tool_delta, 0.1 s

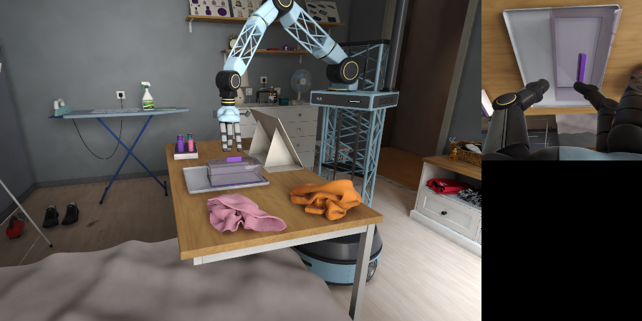R -60 307 1202, -3 100 0, 19 0 -98, 46, tips 0 -36 175, 30 123 159, 0 33 178, -30 125 157. Base. Camera 1223, 0 30 95, 100 0 0

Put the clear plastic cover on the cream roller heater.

R515535502500502495499t500501500i500503498m500500500r500500500 B500500500
